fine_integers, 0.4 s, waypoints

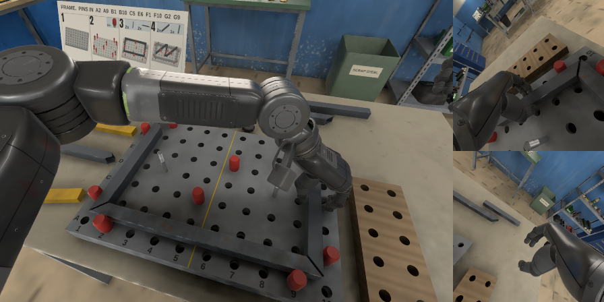R 459 -389 230, 0 1 -100, 96 -29 0, 39, tips 15 20 125, 23 74 125, 7 74 125, -10 40 66, -21 39 60. L 351 -174 60, 1 0 -100, 26 96 0, 19, tips 16 -31 123, 24 -66 125, 7 -66 124, -11 -43 56, -22 -42 51. Base. Head 0 41. Camera 142 -3 440, 67 0 -74, 0 -100 0
45887,-38872,23043,-25228,-18682,-97,3938,1515,1976,12473,2325,7417,12533,653,7412,12509,-982,4008,6574,-2148,3868,5994,35080,-17402,5965,4178,30993,23,1939,1579,-3138,12326,2367,-6575,12500,666,-6580,12439,-1050,-4274,5562,-2204,-4169,5057,0,0,0,-1,7090

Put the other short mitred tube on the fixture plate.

45886,-38885,23034,-25234,-18684,-82,3786,1513,2040,12473,2325,7318,12533,653,7313,12509,-985,4012,6572,-2125,3863,5999,35081,-17390,5970,4177,30992,36,2661,1581,-2727,12358,2324,-7026,12516,683,-7054,12471,-1073,-4297,5539,-2157,-4170,5049,3,-2,-1,22,7089
